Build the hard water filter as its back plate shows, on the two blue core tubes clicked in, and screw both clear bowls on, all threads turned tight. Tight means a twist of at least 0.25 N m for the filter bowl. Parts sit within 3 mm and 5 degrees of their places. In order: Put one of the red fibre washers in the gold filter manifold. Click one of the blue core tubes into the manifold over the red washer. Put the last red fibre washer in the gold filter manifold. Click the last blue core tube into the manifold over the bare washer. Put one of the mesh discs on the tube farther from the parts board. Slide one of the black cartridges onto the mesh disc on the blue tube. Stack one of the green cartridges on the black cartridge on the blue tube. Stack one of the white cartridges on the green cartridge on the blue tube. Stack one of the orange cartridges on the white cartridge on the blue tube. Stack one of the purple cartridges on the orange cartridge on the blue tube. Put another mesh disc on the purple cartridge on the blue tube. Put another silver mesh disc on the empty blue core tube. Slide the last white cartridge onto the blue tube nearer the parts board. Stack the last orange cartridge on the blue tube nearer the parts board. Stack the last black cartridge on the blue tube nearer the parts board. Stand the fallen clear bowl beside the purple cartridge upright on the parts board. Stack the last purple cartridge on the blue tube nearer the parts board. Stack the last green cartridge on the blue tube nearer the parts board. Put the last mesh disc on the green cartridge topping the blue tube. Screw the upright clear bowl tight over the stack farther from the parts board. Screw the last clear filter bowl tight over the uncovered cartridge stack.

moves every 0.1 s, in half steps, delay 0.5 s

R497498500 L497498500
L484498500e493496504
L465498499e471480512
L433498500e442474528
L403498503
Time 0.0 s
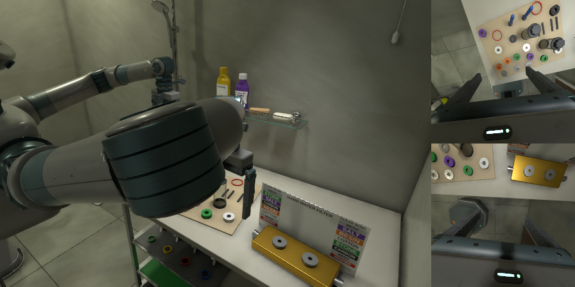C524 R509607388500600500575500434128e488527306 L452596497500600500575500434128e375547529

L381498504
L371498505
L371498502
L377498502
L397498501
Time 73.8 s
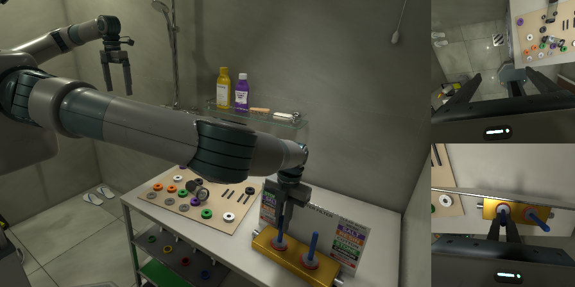C524 R556643404500600500574500433014e505543343 L396560521500600500582500443128e322508558

R496492501
hold
hold
hold
R496492501500500500520
hold
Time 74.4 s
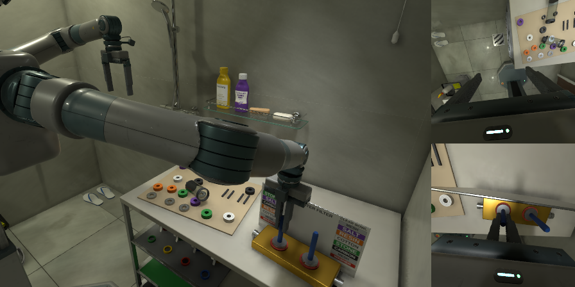C524 R556643404500600500574500433014e505543343 L397560521500600500582500443128e322508558

hold
hold
hold
hold
hold
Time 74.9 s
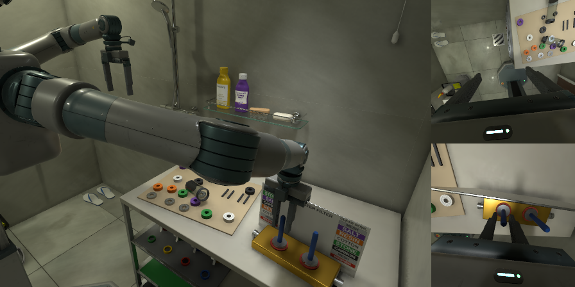C524 R556642404500600500575500433034e505543342 L397559521500600500582500443128e322508558

hold
R497474500
R497448500
R497412500
R489394502
R469400514
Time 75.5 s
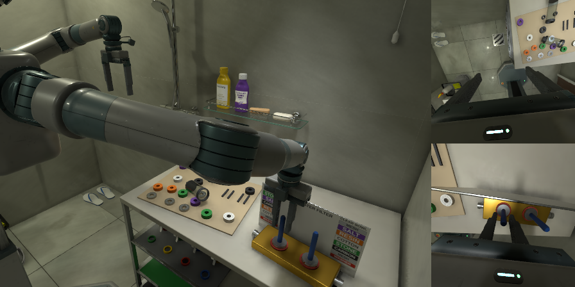C524 R556642404500600500575500433034e505543342 L397559521500600500582500443128e322508558

R446426529500500500526
R419464548
R399496560
R387518568
R382528569
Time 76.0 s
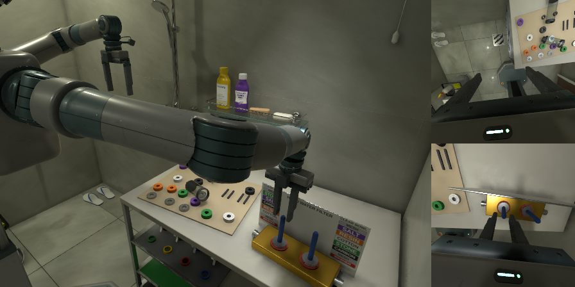C524 R555628404500600500574500433034e504540340 L397559521500600500582500443128e322508558

R381530571
R381528571e519516542
R381528571
R381528571
R381530571
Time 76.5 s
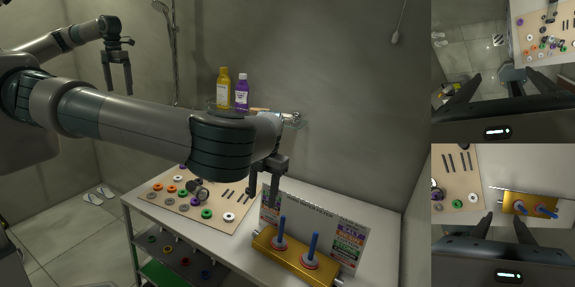C524 R536625416501600500574499433060e504539339 L397559521500600500582500443128e322508558

R381530571
R381530571
R381528571e520542589
R381528571e518542599
R382530569
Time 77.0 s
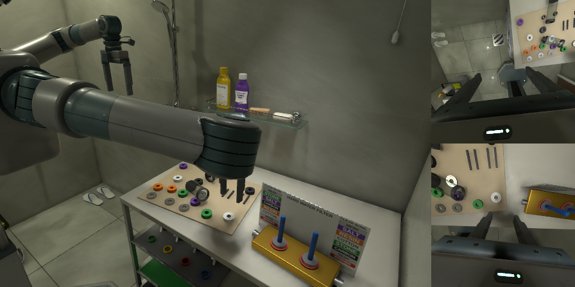C524 R512631431501600500574499433060e507543348 L397559521500600500582500443128e322508558

R384540568
R391554561
R412572551
R435584539
R460580522
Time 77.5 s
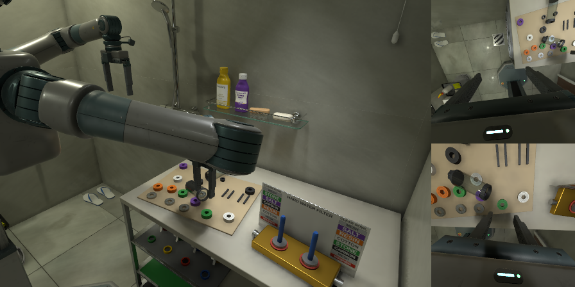C524 R488638446501600500574499433060e511552366 L397559521500600500582500443128e322508558

R477564510
R490538504
hold
hold
hold
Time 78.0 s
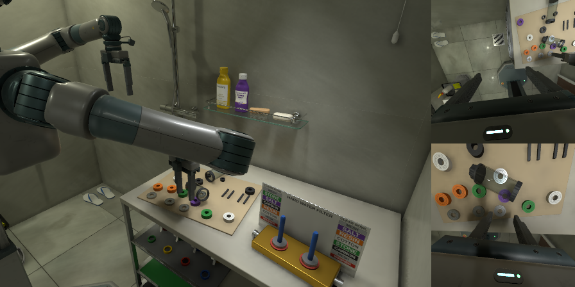C524 R471652456500600499574500433060e510565383 L397560521500600500582500443128e322508558

hold
hold
hold
R499500499
Re502494506
hold
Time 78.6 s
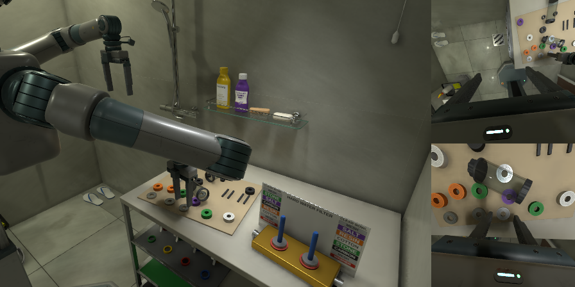C524 R470657456500600500574500433060e509568384 L397559521500600500582500443128e322508558

R500498500
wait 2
R499514499
R497532500
R497544500
R497542503
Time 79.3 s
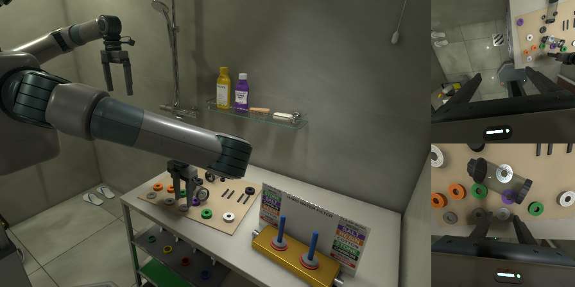C524 R471658456500600500574500433060e509567384 L397559521500600500582500443128e322508558

R497528503
R497514500
hold
R499500499500500500478
hold
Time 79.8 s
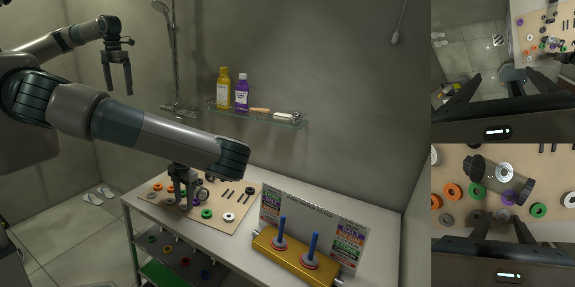C524 R471664456500600500574500433060e508570385 L397559521500600500582500443128e322508558

hold
R499498499500500500494
hold
hold
R500474497
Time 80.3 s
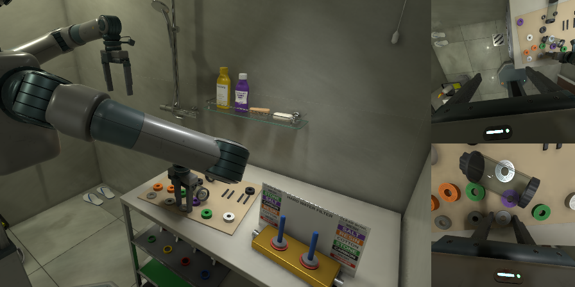C524 R471666456500600500575500433042e508571385 L397559521500600500582500443128e322508558

R506450495
R527422482
R549410465
R575416446
R593432433
R605446428
R609452424e494438406
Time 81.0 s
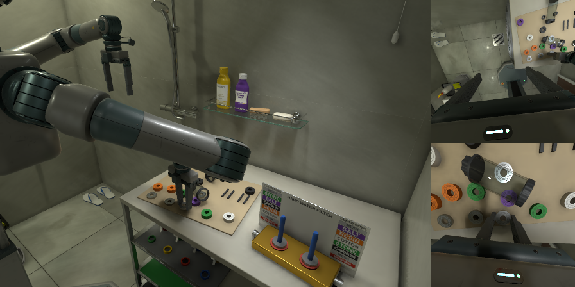C524 R472660455500600500575500433042e509568383 L397560521500600500582500443128e322508558

R612454425e490440410
R611452423
R611452423
R609454424
R609454424
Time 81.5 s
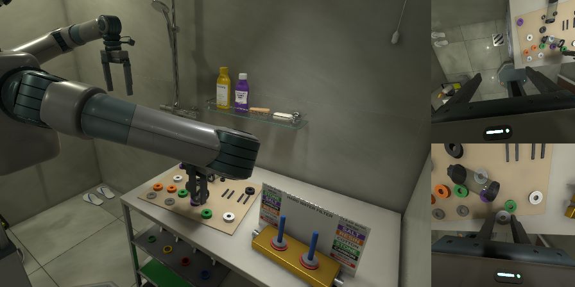C524 R489647444499600500575500433042e511557368 L397559521500600500582500443128e322508558

R611454423
R611452423
R611452423
R609452424
R611454423
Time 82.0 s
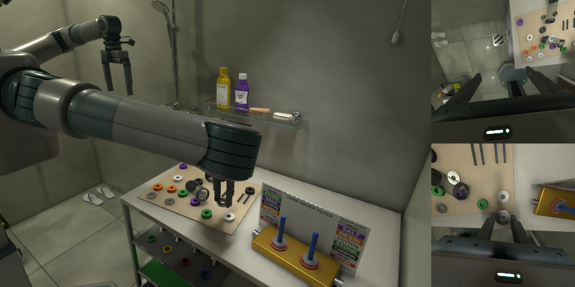C524 R514637428499600500575501433042e507544346 L397559521500600500582500443128e322508558

R609454424
R611452423
R608452423
R609454424
R610460422
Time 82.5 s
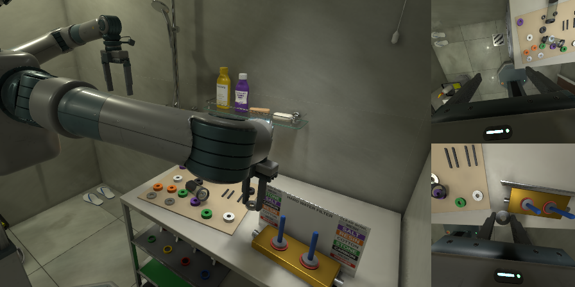C524 R535628414499600500575501433042e503539338 L397559521500600500582500443128e322508558

R608472426
R592506435
R572540449
R545558466e515516532
R522556483
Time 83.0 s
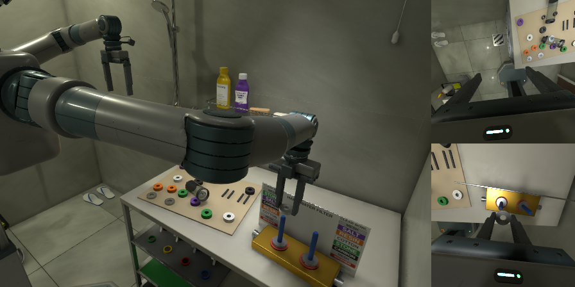C524 R559619398499600500575501433042e502537336 L397559521500600500582500443128e322508558

R507536493
hold
hold
hold
hold
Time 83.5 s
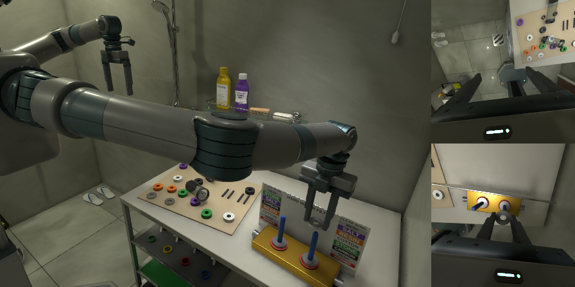C524 R576625387499600500574501433042e505540342 L397560521500600500582500443128e322508558

hold
hold
hold
R494496500
hold
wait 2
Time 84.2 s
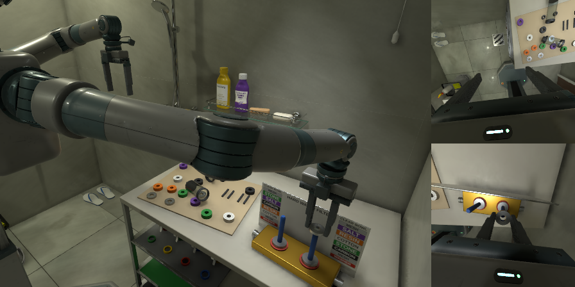C524 R576628386500600500575500433042e505540342 L397559521500600500582500443128e322508558

R499508501
R499522501
R499538501
R497552500
R497572500
R497588500
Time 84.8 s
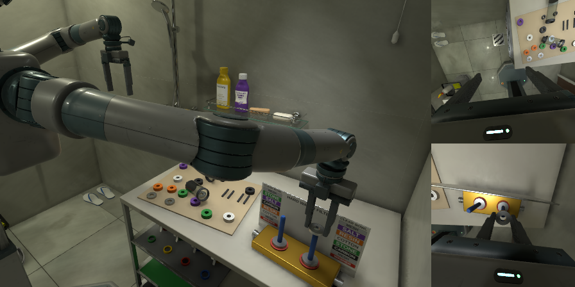C524 R576628386500600500574500433042e505540342 L397559521500600500582500443128e322508558

R497596500
R496594498
R496576498
R496556498500500497513
R497530500
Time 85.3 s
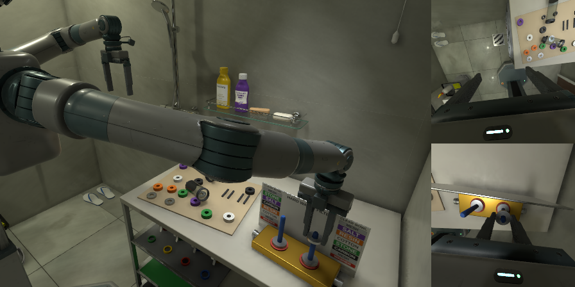C524 R576640387499600500575500433042e506545346 L397559521500600500582500443128e322508558

R497512500
hold
R499498499500500500500
hold
hold
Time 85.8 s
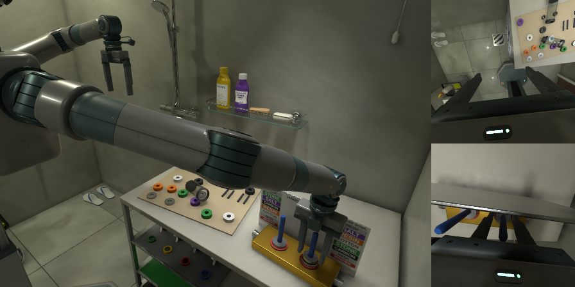C524 R576656387500600500575500433055e507551351 L397559521500600500582500443128e322508558

hold
R497472500
R496446501
R497408500
R496382501
